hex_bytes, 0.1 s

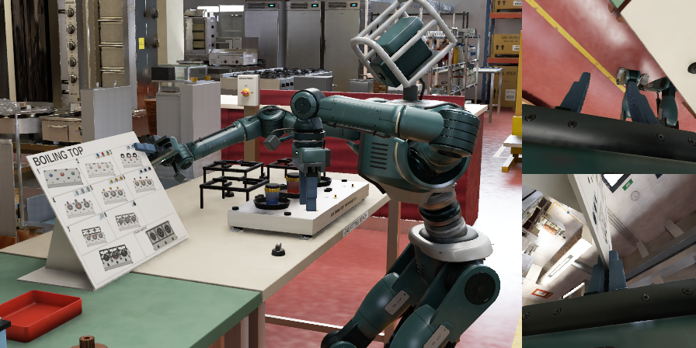R -330 299 1974, -48 -25 -84, 81 -50 -31, 3. L 100 350 1552, 1 100 0, -17 0 99, 53. Base. Camera 1362, 0 18 98, 100 0 0

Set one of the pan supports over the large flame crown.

800800800800800800FF08008008008008008008577D97CC801
